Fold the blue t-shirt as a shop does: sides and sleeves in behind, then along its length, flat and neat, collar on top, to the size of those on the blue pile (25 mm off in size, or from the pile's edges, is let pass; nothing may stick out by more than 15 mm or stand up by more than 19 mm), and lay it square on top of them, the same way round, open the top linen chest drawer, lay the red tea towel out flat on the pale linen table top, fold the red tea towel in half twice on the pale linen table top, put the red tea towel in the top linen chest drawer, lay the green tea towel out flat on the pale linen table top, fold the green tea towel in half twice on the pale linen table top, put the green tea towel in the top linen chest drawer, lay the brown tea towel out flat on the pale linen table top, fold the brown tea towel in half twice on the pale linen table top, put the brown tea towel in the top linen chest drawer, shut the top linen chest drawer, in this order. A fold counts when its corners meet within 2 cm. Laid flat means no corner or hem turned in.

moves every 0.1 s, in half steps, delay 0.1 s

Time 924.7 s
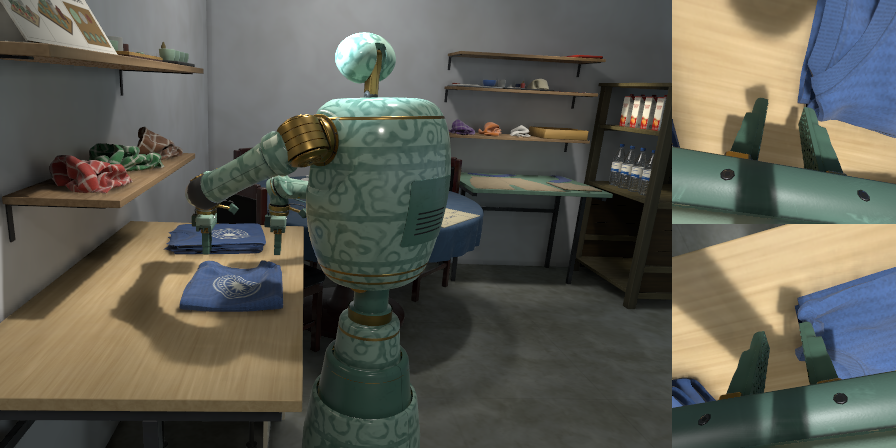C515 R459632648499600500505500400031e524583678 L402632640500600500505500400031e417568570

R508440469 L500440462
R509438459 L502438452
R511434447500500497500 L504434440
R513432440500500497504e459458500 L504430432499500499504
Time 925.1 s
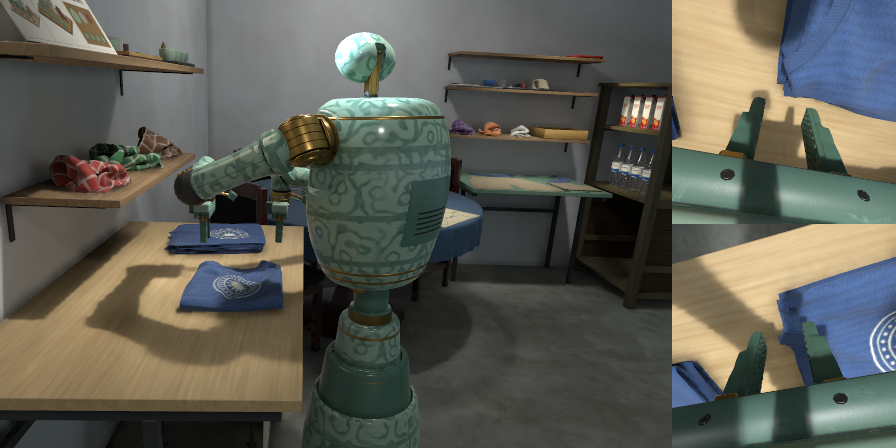C515 R460619640499600500505501400036e519576681 L403619631499600501505501400036e411563559

R514430433 L504428426
R514434436 L504434429
R509458459 L503458453
L501484482
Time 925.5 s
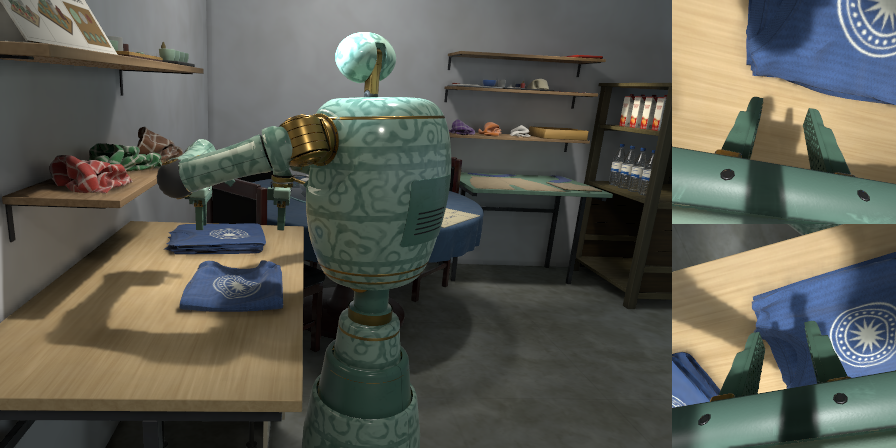C515 R463606628499600501505501400040e511567680 L403606617499600501505501400040e407556546

R501498499
hold
R500500500500496500500 L500500500500502500500
R500508503500484500500 L500508503501514499500
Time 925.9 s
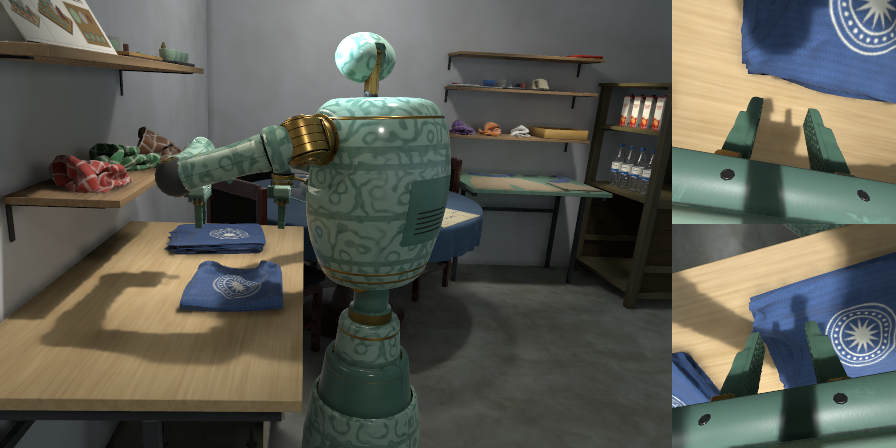C515 R463606628500600501506501400040e510567680 L403606617500600500504500400040e407555546

R499516507501472501503 L499516507503526497503
R497522509503466503500e515534490 L499522510503532497500
R499522507502464504500e518538487 L499520510503534497500
R499522507502464504500e518534487 L499520507504534498500
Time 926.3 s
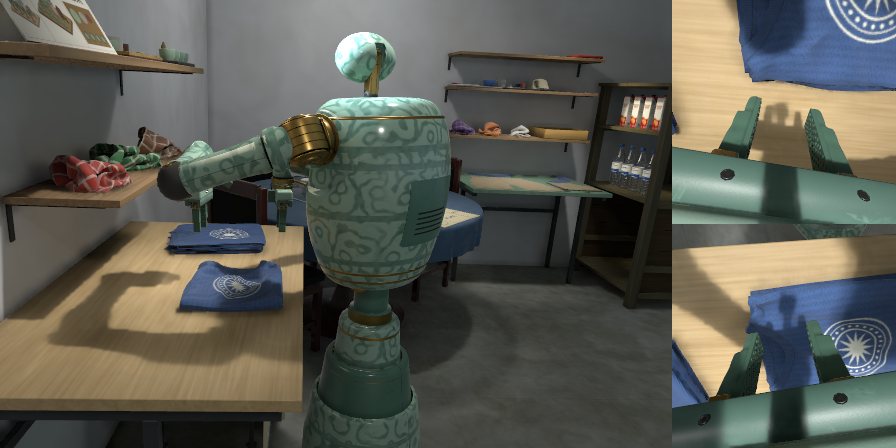C515 R462610629498600501529501404043e513573678 L403610619503600501483502402043e408559547

R499520507503464503500e517530488 L499520507504534498500
R499522507503464503500 L499522510503534497500
R499522507503464503503 L499522510503534497504
R499522510504464504500 L499520510504534498500
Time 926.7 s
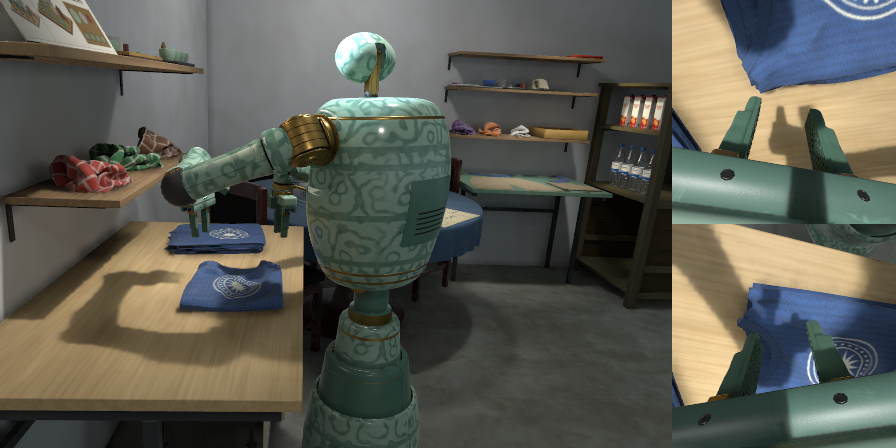C515 R462615631496600502554503416046e517579676 L402615621505600503458505409044e410563548

R497520509504464504500 L499520507504534498503
R499520507503464503500e519528485 L499520507504534498500
R499522507502464504500 L499522510504534498500
R499522507503464506500 L497522509504532498500
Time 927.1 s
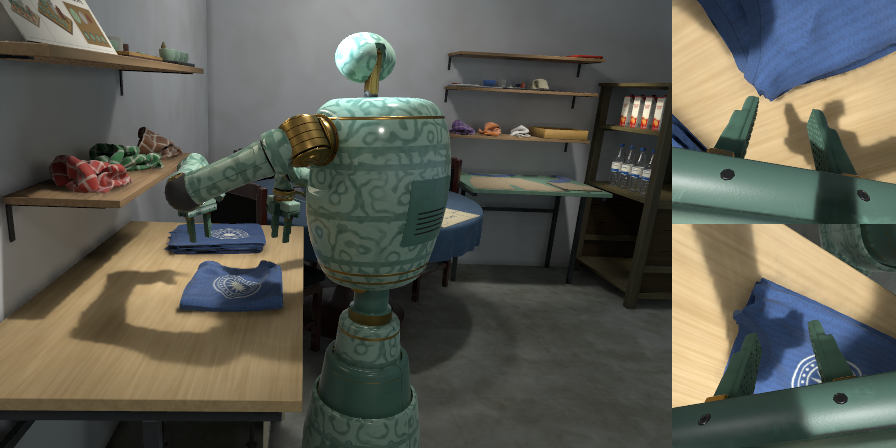C515 R461620633494600502574506433046e521585673 L402620623508600504437508423047e412566550

R499520507504464504504 L499520507501532499503
R497520506503464503500 L499520507501534499500
R496520507503466503500 L497520509504534498500
R499522507503464503500 L499522510504534498500
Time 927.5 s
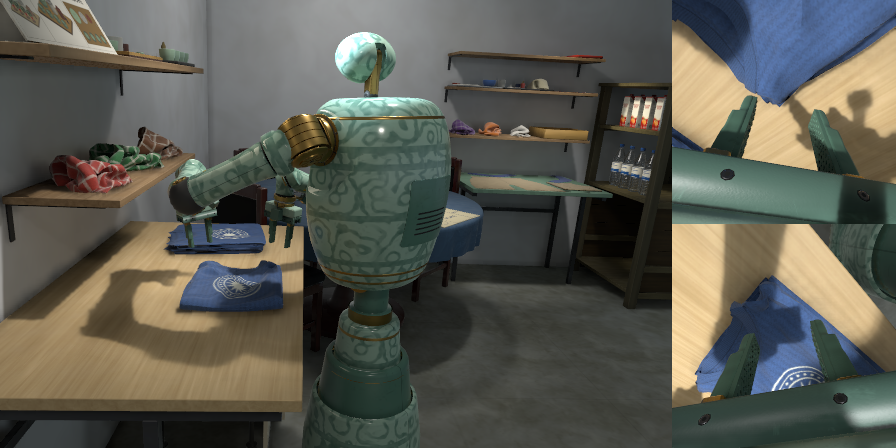C515 R461624634491600502589509455050e524588671 L401624625511599504420511441050e413569553

R499520507503464503500e518516492 L500520508504532498503
R499520507502464504500 L500520508503532497500
R499520507503464506503 L499520507503534497500
R499522507504464504500 L499522507504534498500
